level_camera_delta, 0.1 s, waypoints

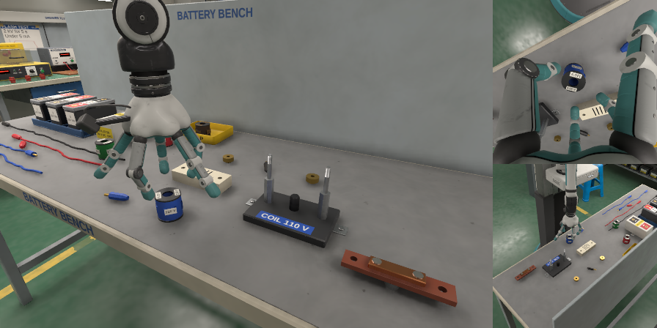R -145 232 436, 0 100 0, 31 0 95, 81, tips 0 -48 147, 109 -35 133, 28 39 146, -29 39 146, -111 -36 131. Base. Camera 1128, 0 42 91, 100 1 0

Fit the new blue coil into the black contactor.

R500514498501501500489t500507500i504499497m496494500r504495500l498499499 B500501500
